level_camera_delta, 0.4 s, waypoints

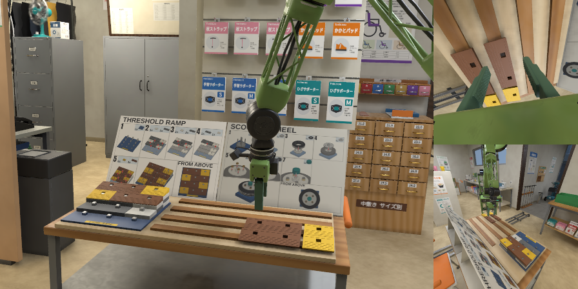R 135 380 1173, 5 98 21, 23 -21 95, 66. Base. Camera 478, 1 19 98, 100 -3 0

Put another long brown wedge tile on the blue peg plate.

R537541487500500499500 B500500500
